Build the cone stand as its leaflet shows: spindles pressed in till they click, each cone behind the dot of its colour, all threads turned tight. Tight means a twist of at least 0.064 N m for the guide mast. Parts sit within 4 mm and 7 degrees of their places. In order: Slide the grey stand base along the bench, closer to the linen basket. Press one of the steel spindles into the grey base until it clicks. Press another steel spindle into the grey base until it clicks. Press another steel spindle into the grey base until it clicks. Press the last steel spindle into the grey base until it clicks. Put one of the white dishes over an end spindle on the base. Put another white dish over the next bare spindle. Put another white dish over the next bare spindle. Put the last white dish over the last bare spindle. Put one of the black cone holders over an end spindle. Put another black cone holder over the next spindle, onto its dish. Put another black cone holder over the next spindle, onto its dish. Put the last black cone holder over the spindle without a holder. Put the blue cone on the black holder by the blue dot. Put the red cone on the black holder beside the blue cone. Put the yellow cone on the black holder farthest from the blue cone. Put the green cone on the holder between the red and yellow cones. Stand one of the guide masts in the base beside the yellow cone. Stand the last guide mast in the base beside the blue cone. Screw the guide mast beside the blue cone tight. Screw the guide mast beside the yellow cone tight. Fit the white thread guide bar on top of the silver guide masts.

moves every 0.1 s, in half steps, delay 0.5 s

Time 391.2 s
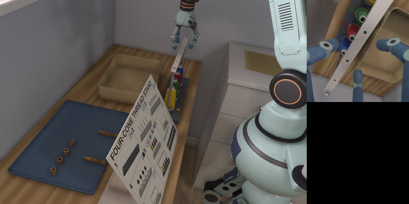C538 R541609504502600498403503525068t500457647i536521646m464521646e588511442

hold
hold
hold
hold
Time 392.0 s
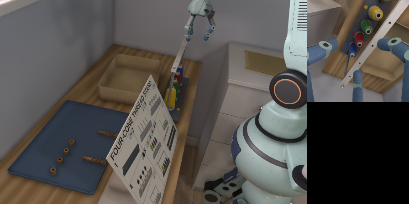C538 R552595492503600498403503525069t500457646i537521647m463521647e599504428

hold
hold
hold
hold
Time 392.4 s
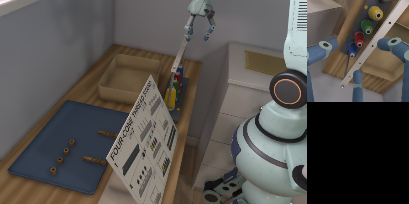C538 R552595492503600498403503525069t500457646i537521647m463521647e599504428

hold
hold
hold
hold
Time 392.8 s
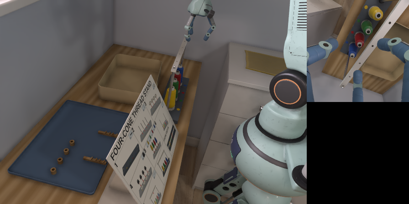C538 R552595492503600498403503525069t500457646i537521647m463521647e599504428

done
